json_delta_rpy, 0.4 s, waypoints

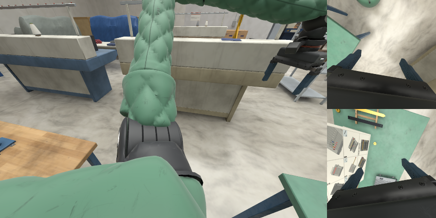R 803 -184 369, 0 0 -100, 0 100 0, 110. L 614 387 388, 0 0 -100, 0 100 0, 110. Base. Head 77 38. Camera 81 87 588, 17 77 -62, 98 -22 -1

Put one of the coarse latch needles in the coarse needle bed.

{"right": {"position": {"x": -0.3, "y": 0.5, "z": 0.1}}, "left": {"position": {"x": -0.3, "y": 0.5, "z": -0.1}, "rotation": {"roll": 0.0, "pitch": -0.1, "yaw": 0.0}}, "base": {"forward": 35.6, "left": 99.7, "turn_left": -6.8}}
